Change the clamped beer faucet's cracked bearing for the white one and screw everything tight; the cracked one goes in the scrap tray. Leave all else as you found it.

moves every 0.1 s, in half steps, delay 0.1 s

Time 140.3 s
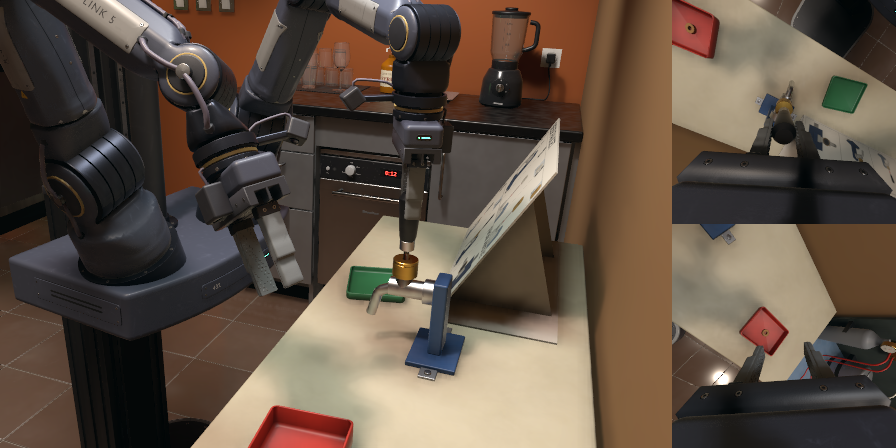C521 R487573390540584462546446429056e400485436 L527570443500600500506500600030e492497512

L500498503500616500500
L500498503500616500500
L500498503500614500500
L500498503500616500500
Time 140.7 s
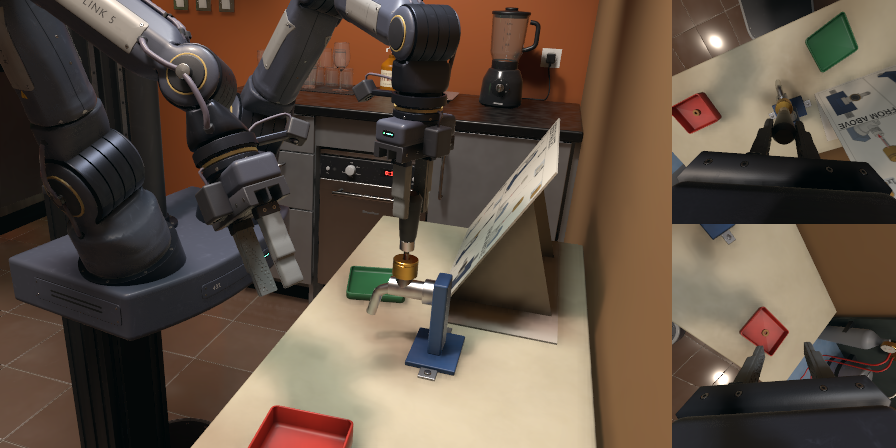C521 R487573390540584462546446429056e400485436 L527571443500600500578500563030e498498514

L500498503500618500500
L500498503500616500500
L500498503500616500500
L500498503500616500500
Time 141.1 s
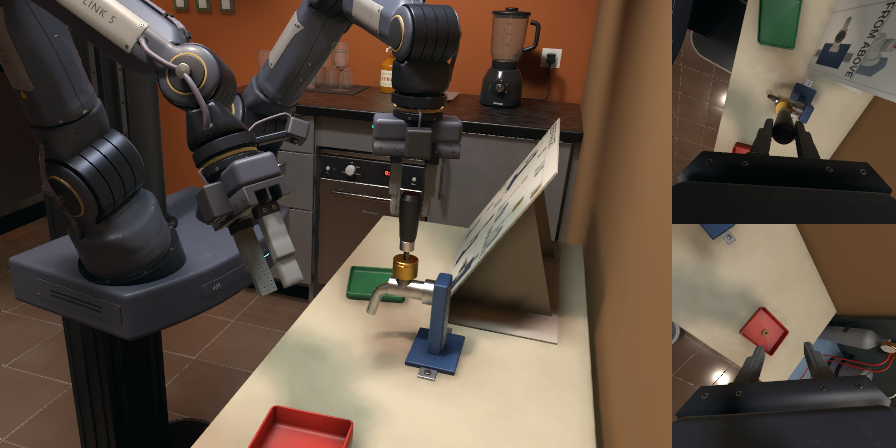C521 R487573390540584462546446429056e400485436 L527571443500600500599500485030e503500516

L500498503500614500500
L500498503500616500500
L500498503500618500500
L500498503500616500500
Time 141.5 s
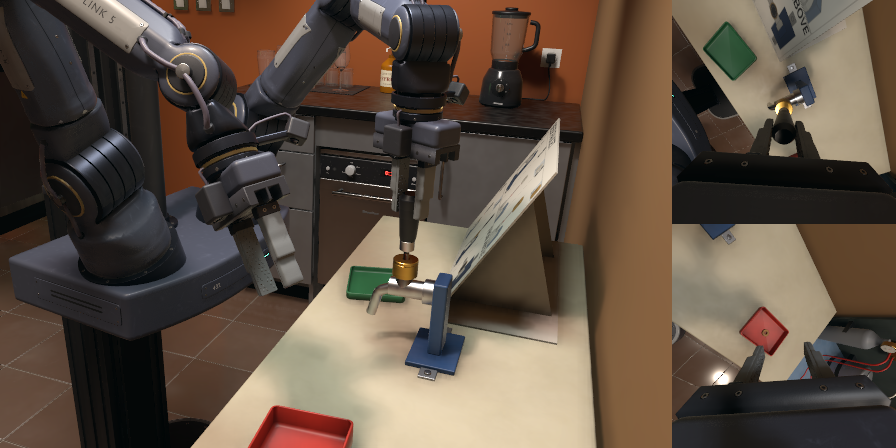C521 R487573390540584462546446429056e400485436 L527571443500600500556500417030e507502518

L500498503500616500500
L500498503500616500500
L500498503500616500500
L500498503500616500500
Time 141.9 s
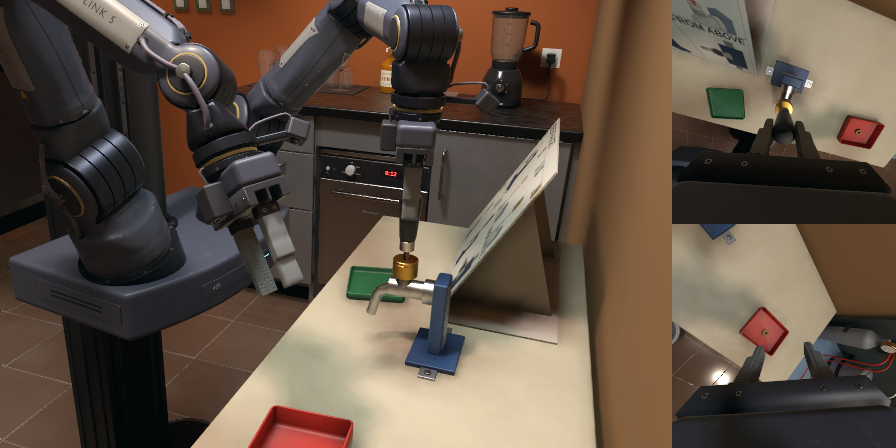C521 R487573390540584462546446429056e400485436 L527571443500600500478500403030e512505519

L500498503500610500511
L500498503500572500500
hold
hold
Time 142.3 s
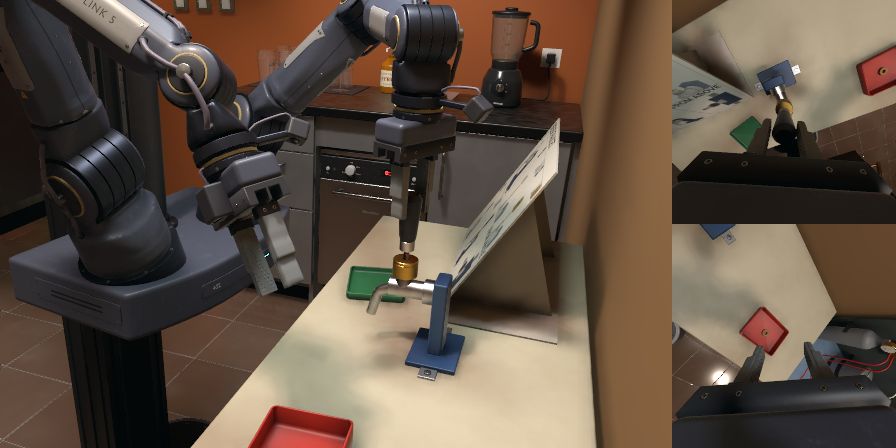C521 R488573390540584462546446429056e400485436 L527571443500600500425500434041e515507520

hold
L498500501500500500500
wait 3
L498498504500454500500
L498498504500408500500
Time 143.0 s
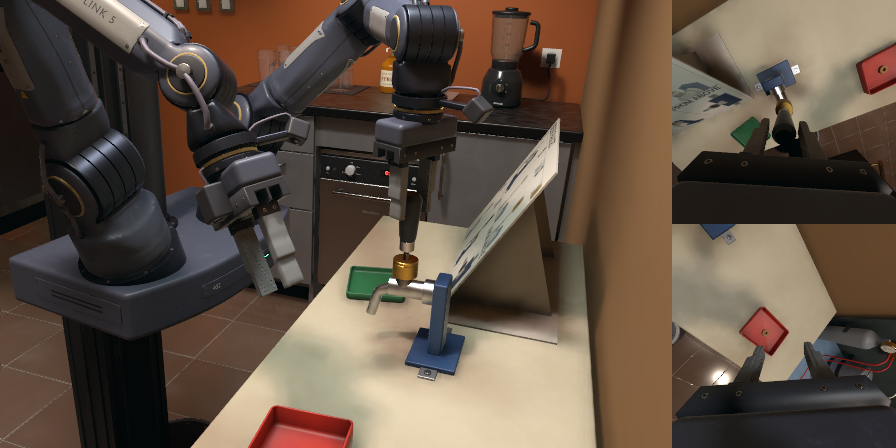C521 R487573390540584462546446429056e400485436 L527571443500600500425500434041e515508520

L497498502500386500500
L498498501500384500500
L500498503500384500500
L500498503500382500500
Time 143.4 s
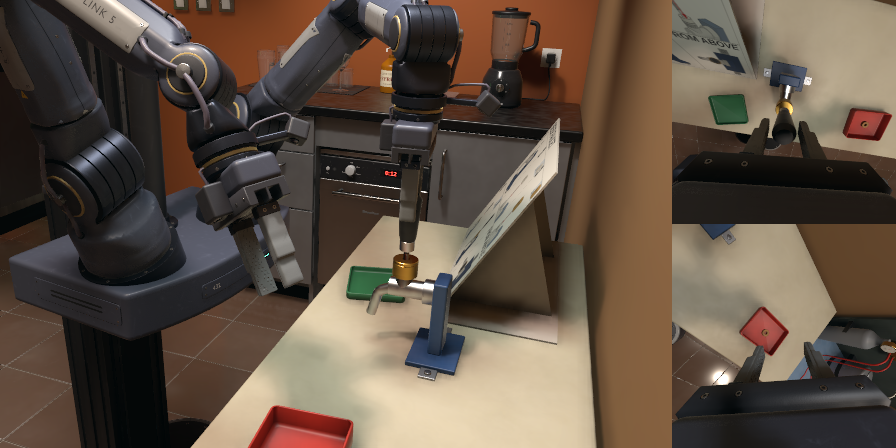C521 R487573390540584462546446429056e400485436 L527571443500600500486500401041e511505519

L500498503500382500500
L498498501499386498500
L500498503499386498500e485492494
L498498504500386500500
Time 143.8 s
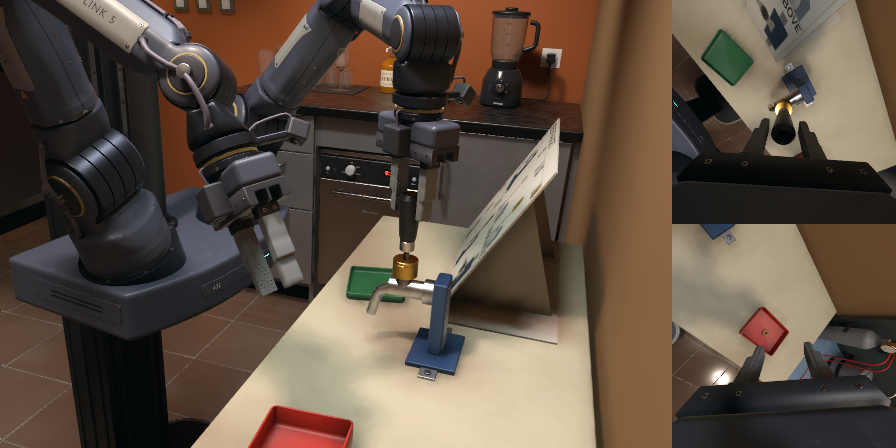C521 R487573390540584462546446429056e400485436 L527571443500600500564500424041e507502518

L500500503500384500500
L498498501500384500500
L498498501500386500500
L500498503500386500500
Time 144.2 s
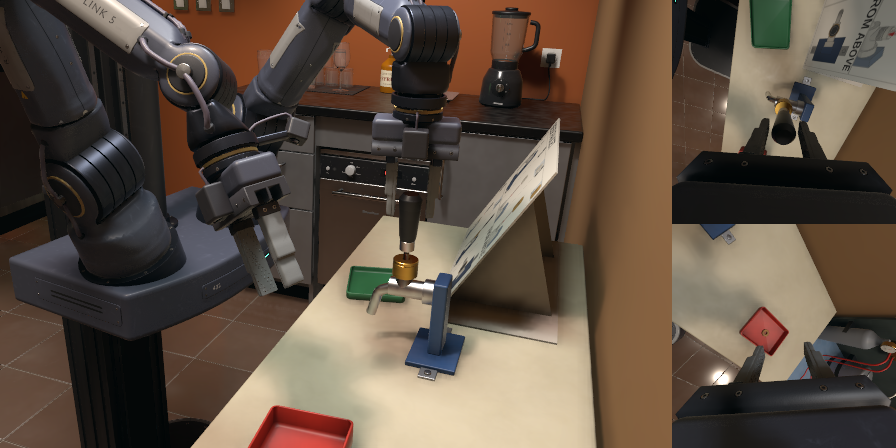C521 R487573390540584462546446429056e400486436 L527571443500600500600500496041e503500516

L498498504500382500500
L498498504500382500500
L500498503500386500500
L500500503500384500500
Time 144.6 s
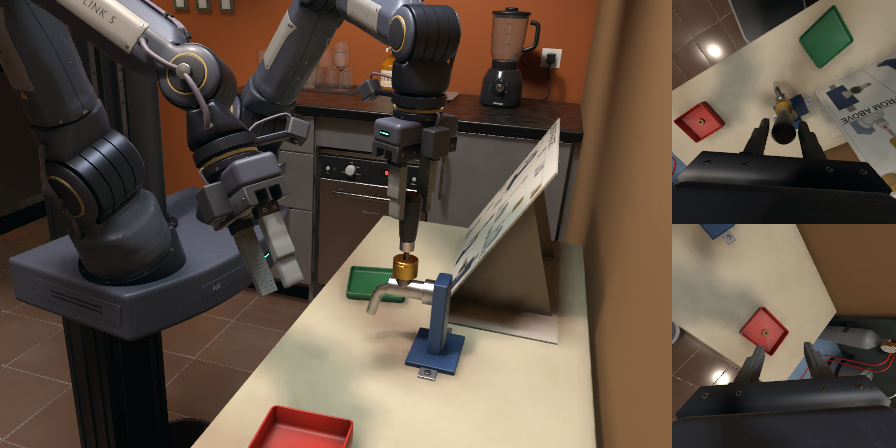C521 R487573390540584462546446429056e400486436 L527571443500600500572500570041e498498514

L498500501499382498500
L498498501499384498500
L500498503500382500500
L500498503500384500500
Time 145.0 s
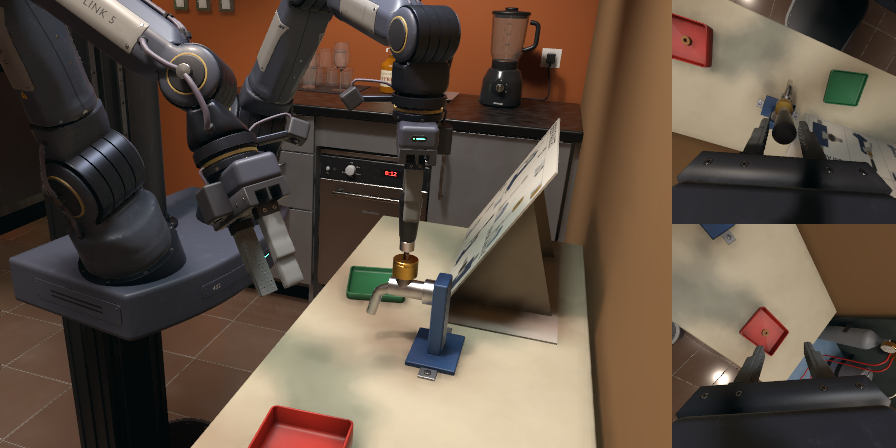C521 R487573390540584462546446429056e400486436 L527571443500600500497500600041e493497512

L498500504500384500500
L497498502499392498500
L500498503499428498500
L500498503
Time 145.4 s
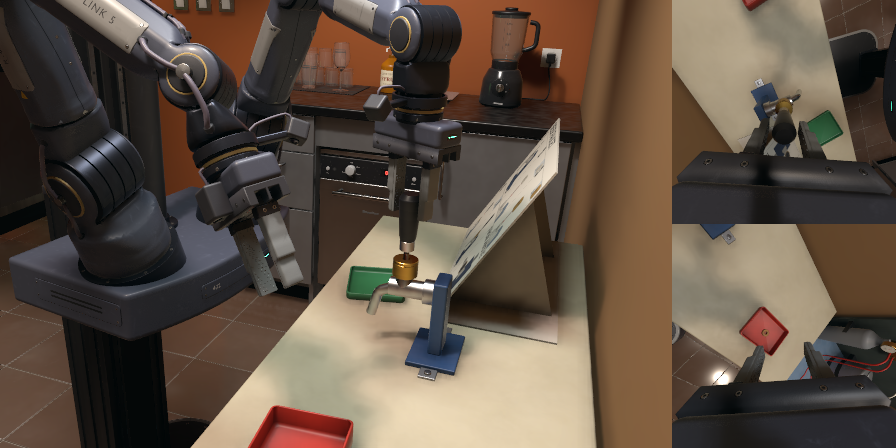C521 R487573390540584462546446429056e400486436 L527571443500600500426500567041e488496509

hold
L500498503500500500481
hold
hold
hold
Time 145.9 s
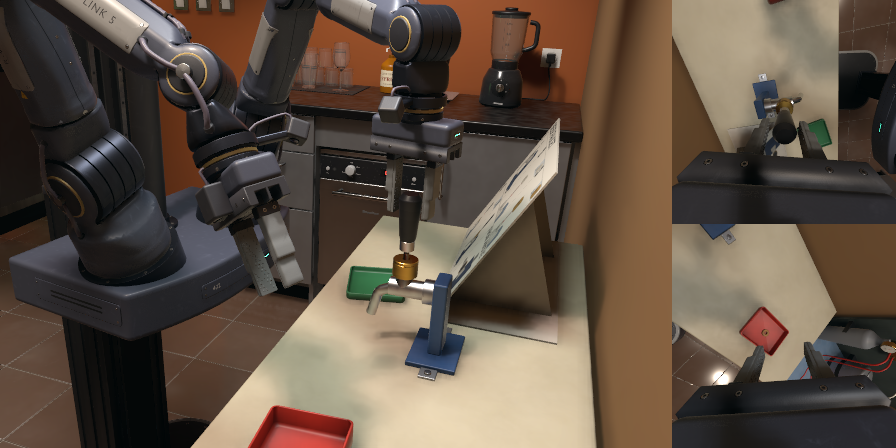C521 R487573390540584462546446429056e400486436 L527571443500600500418500557041e487496508

hold
hold
L500500503498508501500
L500500503498546501500
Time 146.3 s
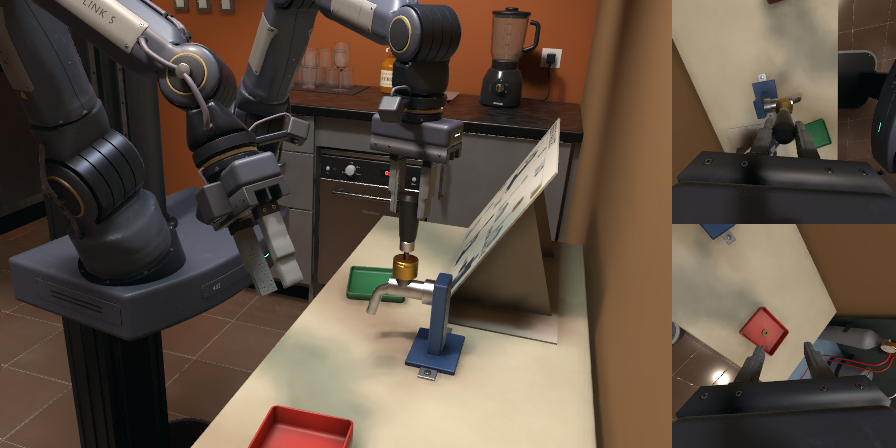C521 R487573390540584462546446429056e400486436 L527571443500600501418500557030e487496508

L500500503500588500500
L500500503500608500500
L500500503500612500500
L500500503500612500500
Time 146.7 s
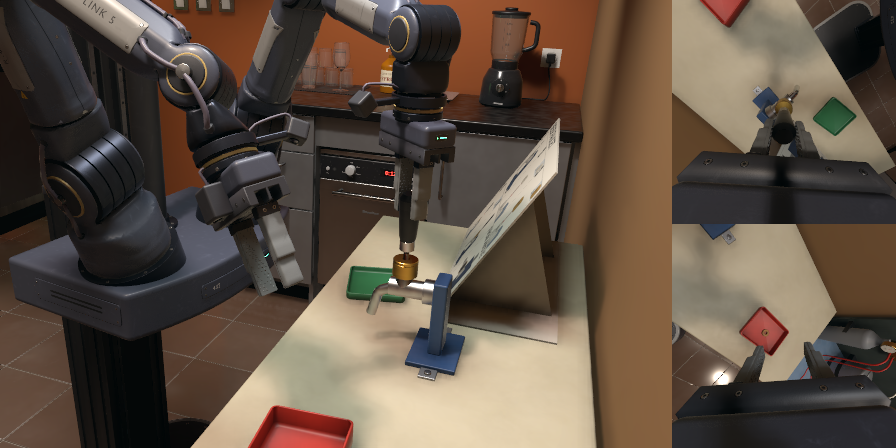C521 R487573390540584462546446429056e400486436 L527571443500600500465500594030e490497510

L500500503500612500500
L500500503500614500500
L500500503500612500500
L500500503500614500500
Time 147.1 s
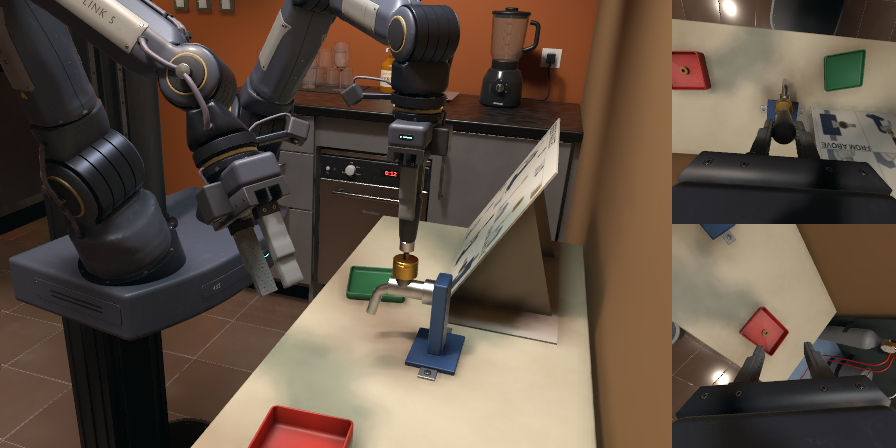C521 R487573390540584462546446429056e400486436 L527571443500600500544500590030e495497513

L500500503501612502500
L500500503501614502500
L500500503500614500500
L500500503500614500500
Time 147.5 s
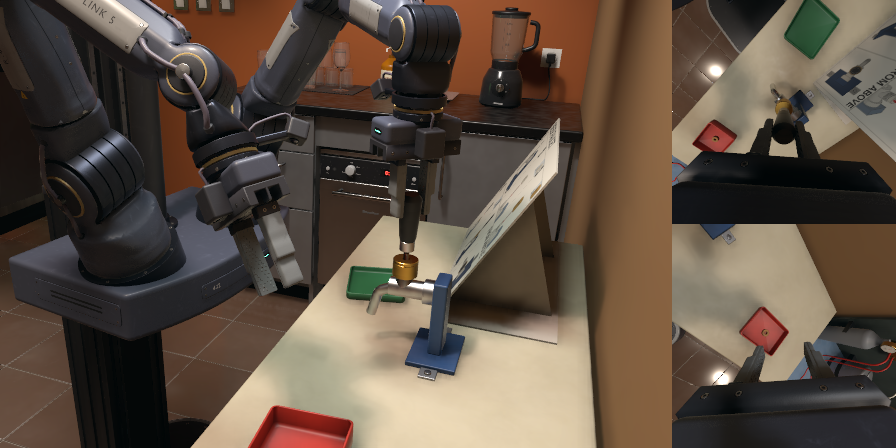C521 R487573390540584462546446429056e400486436 L527571443500600500595500530030e500499515

L500500503500612500500
L500500503500616500500
L500500503500612500500
L500500503500614500500
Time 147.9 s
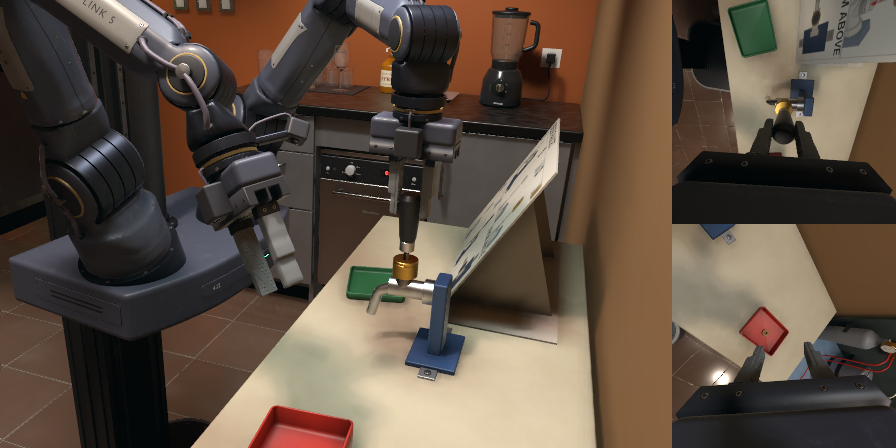C521 R487573390540584462546446429056e400486436 L527571443500600500588500452030e505501517

L500500503500614500500
L500500503500612500500
L500500503500612500500
L500500503501612502500
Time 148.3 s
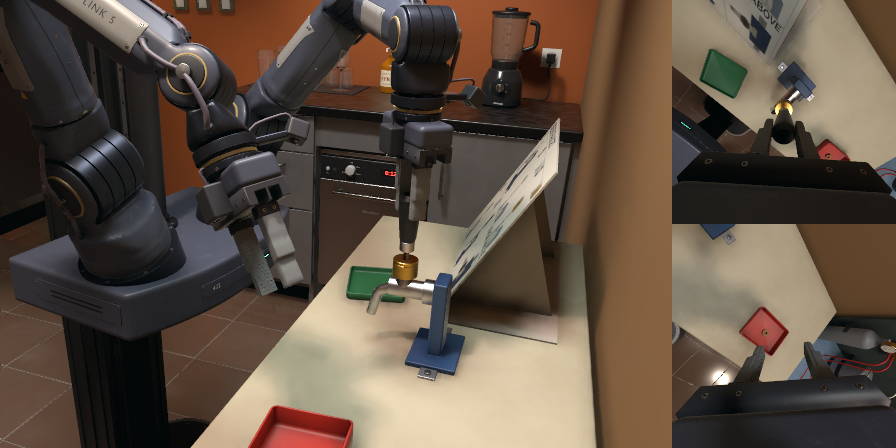C521 R487573390540584462546446429056e400486436 L527571443501600500526500403030e509503519

L500500503501614502500
L500500503500604500500
L500500503500592500500
L500500503500576500500
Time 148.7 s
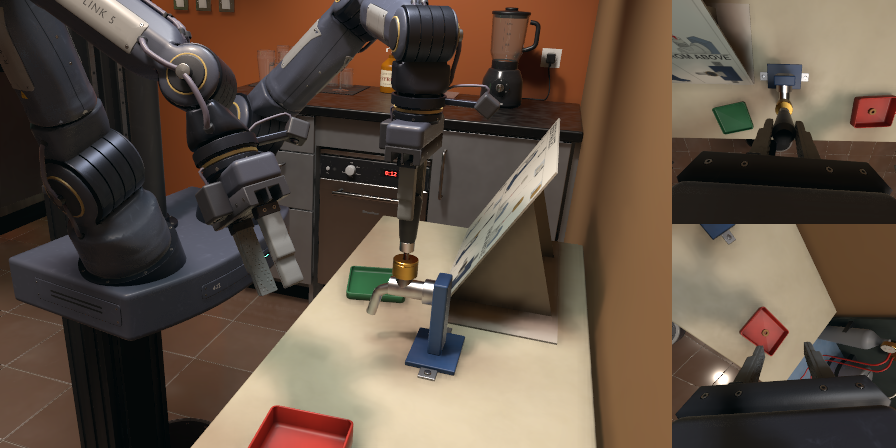C521 R487573390540584462546446429056e400486436 L527571443500600500453500411031e513506520

L498500504500564500500
L498498504500538500500
hold
hold
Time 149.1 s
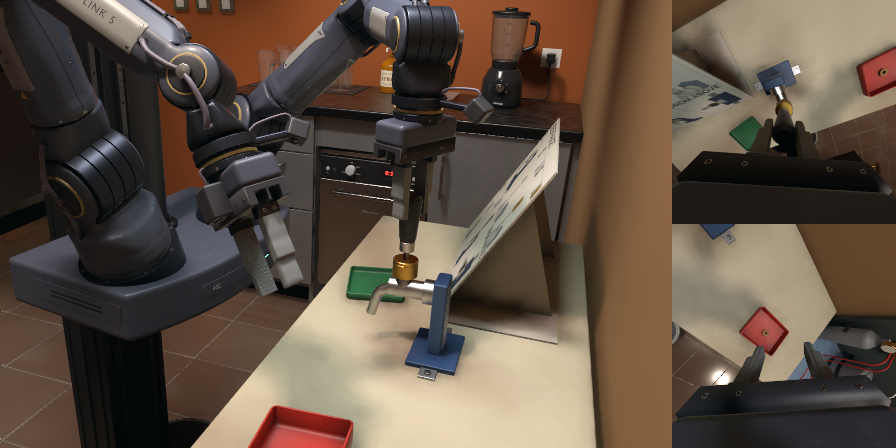C521 R487573390540584462546446429056e400486436 L527571443500600500426500433030e515508520

L498498504500504500534
hold
hold
hold
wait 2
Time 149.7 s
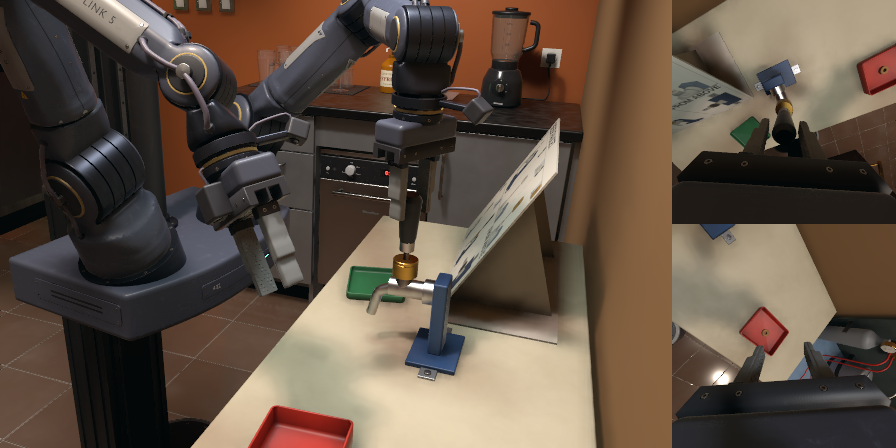C521 R487573390540584462546446429056e400486436 L527571443500600500425500434049e515508520

hold
hold
L498496501
L500478503
L498456504499500498500
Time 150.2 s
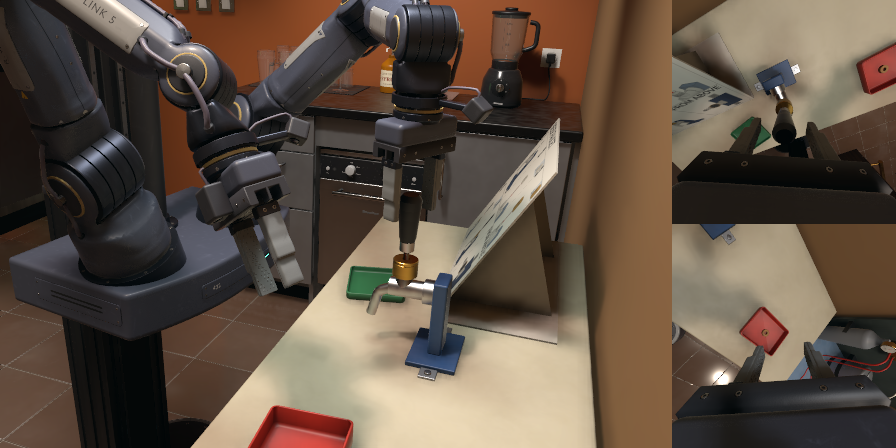C521 R487573390540584462546446429056e400486436 L527570443500600500425500434064e515508520

L493438520494500495500
L484434539488500491500
L477452567481500484500
L470476587473500477500
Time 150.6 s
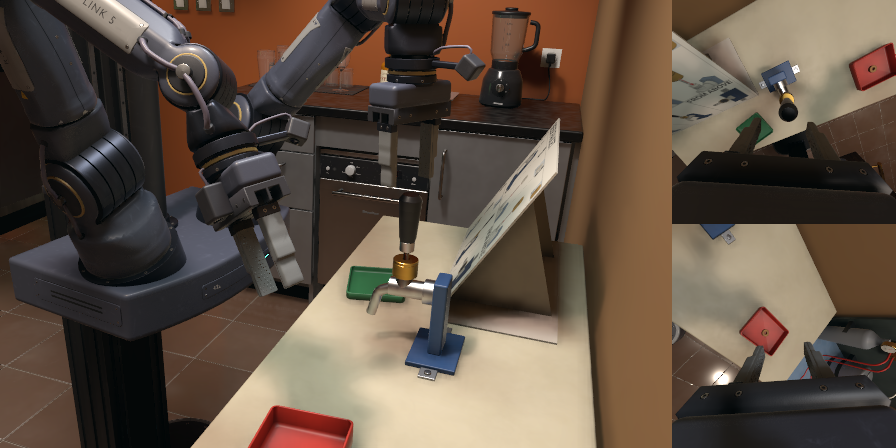C521 R487573390540584463546446429056e400486436 L525559448505600494425500434064e512502526

L465490598469500475500
L464490599471500477500
L466492592472500479500
L469494583476500481500
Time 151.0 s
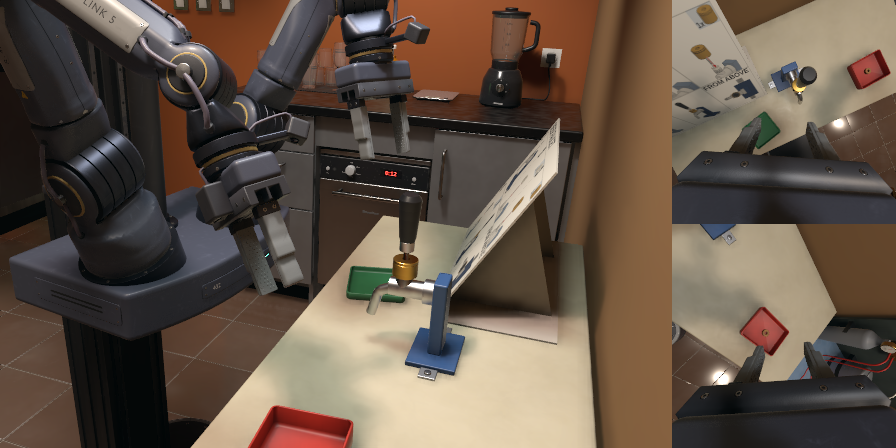C521 R487573390540584463546446429056e400486436 L519556467521594473425498434064e499490556

L476494568481500484500
L480494550486500488500
L489498526
hold
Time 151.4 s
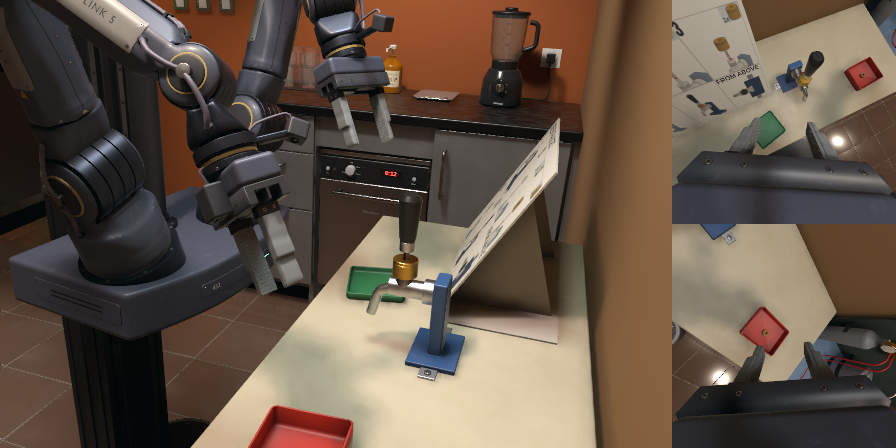C521 R487573390540584462546446429056e400486435 L515555480531587461424498435064e477486574

hold
L500498500500500500500
hold
hold
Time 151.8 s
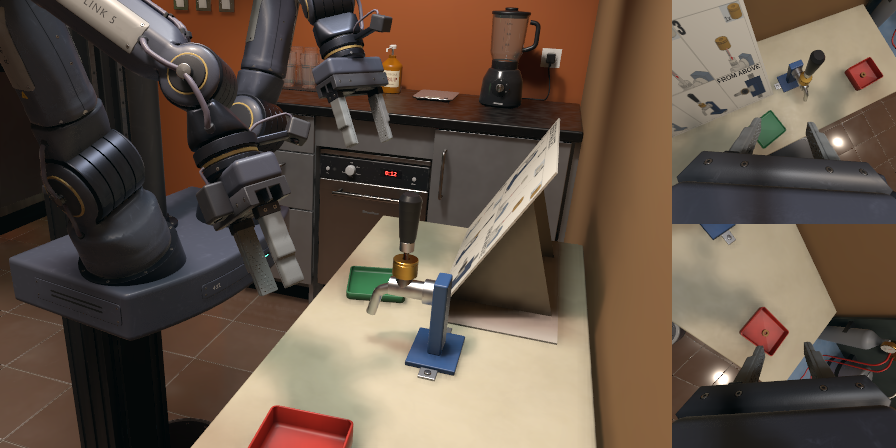C521 R488573390540584462546446429056e400486435 L515555480531587461424497435064e475486575

hold
hold
hold
hold
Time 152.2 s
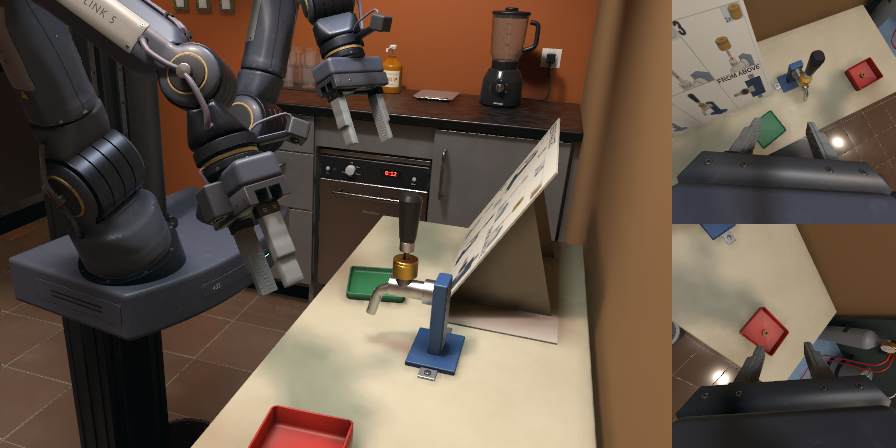C521 R488573390540584462546446429056e400486436 L515555480531587461424497435064e475486575

hold
hold
hold
hold
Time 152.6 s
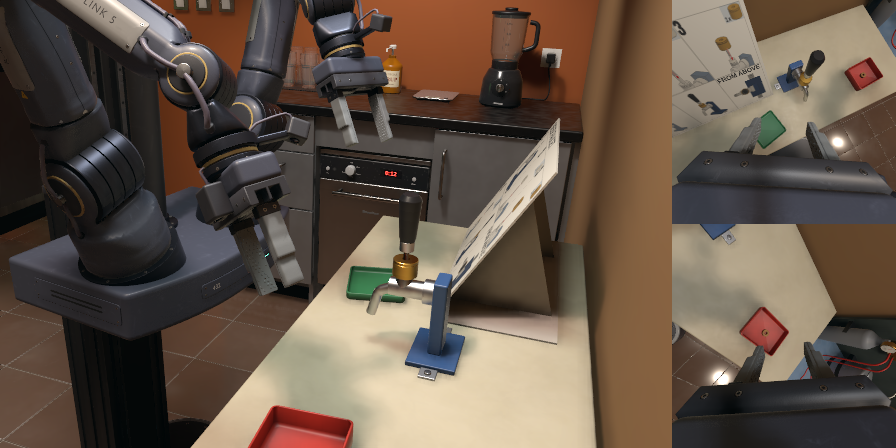C521 R488573390540584462546446429056e400486436 L515555480531587461424497435064e475486575

done
